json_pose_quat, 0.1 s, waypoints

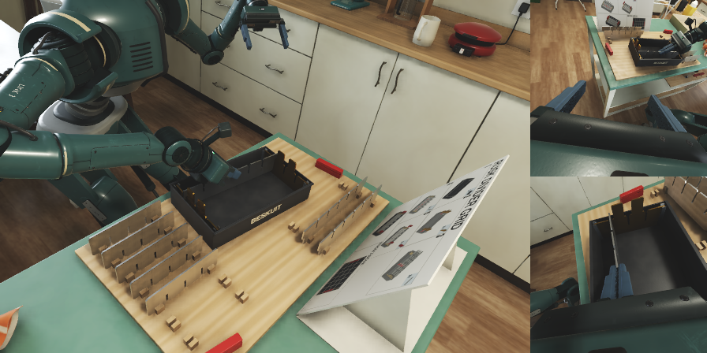R 407 -188 73, 47 60 -65, 79 -61 0, 3. L 377 256 228, 46 -69 -56, -83 -55 0, 110. Base. Camera 556 -855 633, -9 77 -63, 97 21 12
{"right": {"position": [0.407, -0.188, 0.073], "rotation": [0.185, -0.813, -0.402, -0.378], "gripper": 0.003}, "left": {"position": [0.377, 0.256, 0.228], "rotation": [0.221, 0.779, -0.418, 0.411], "gripper": 0.110}, "base": [0.000, 0.000, 0.000]}

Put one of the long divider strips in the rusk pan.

{"right": {"position": [0.405, -0.190, 0.069], "rotation": [0.185, -0.812, -0.401, -0.381], "gripper": 0.000}, "left": {"position": [0.377, 0.255, 0.229], "rotation": [0.220, 0.779, -0.419, 0.412]}}
